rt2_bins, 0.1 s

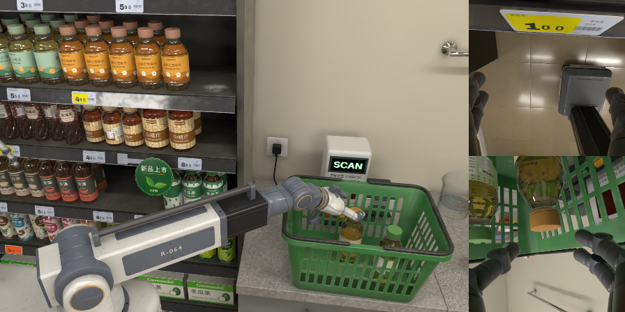R 476 -752 220, 54 -67 -51, 80 59 7, 59, tips 0 -39 145, 12 38 146, -12 38 146. L 532 414 239, 0 0 -100, 0 -100 0, 126, tips 0 75 145, 12 -74 147, -12 -74 147. Camera -427 -553 915, 85 13 -52, 15 -99 -1

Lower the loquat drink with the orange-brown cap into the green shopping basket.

0 124 134 146 128 128 128 134 128 128 128 128 128 128 128 128 128 128 128 128 128 128 128 0 128 128 128 128 128 128 128 128 128
